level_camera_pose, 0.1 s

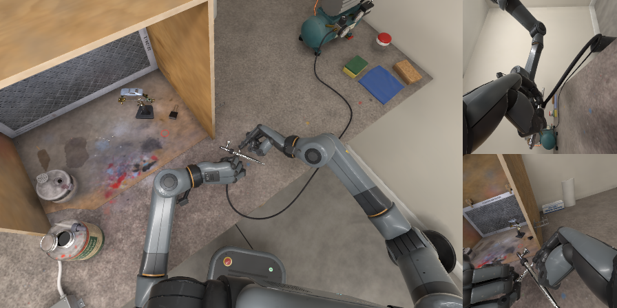R 77 705 316, -77 60 -22, -26 2 97, 0, tips 24 44 81, 24 49 124, 6 44 75, -13 40 67. L 53 717 269, 47 53 70, -88 37 31, 0, tips 17 -32 108, 24 -52 110, 6 -45 63, -14 -43 56. Camera 860, 5 92 38, 100 -5 0
R519676329423560478474502597000t500500500i500500500m500500500r500500500 L513679317547553570412537531000t500500500i500500500m500500500r500500500

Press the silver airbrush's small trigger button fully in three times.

R520676330423560477474502596000i500497499 L514679318548553570413537531000t504482490i499517487r500501500
